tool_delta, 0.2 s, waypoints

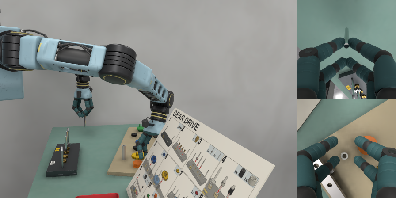R 14 366 858, -21 93 -31, -83 0 55, 25, tips 19 -20 131, 19 20 131, -19 20 131, -19 -20 131. L -317 305 1222, 0 100 0, 97 0 -24, 2, tips 19 9 130, 19 -9 130, -19 -6 129, -19 5 129. Base. Camera 424, 1 17 98, 100 -3 0

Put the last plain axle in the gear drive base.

R499499504500500500499i500500500m500500500r500500500 L500500500500500500498t500491496i500514493m500510495r500490495 B500500500
